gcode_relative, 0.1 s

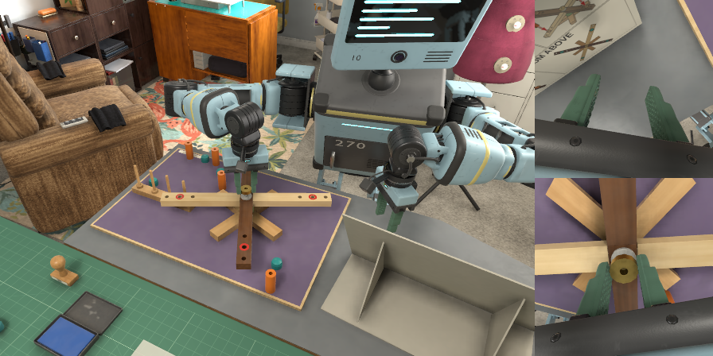R 406 -309 114, 0 0 -100, 39 -92 0, 29. L 456 52 130, -1 -1 -100, -90 -44 1, 51. Base. Camera 1192 -79 798, -77 -17 -62, -22 97 1

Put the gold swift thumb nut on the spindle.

T1 G91 G1 X-0.1 Y0.1 Z-2.3 A0.0 B0.0 C0.0 S1.5
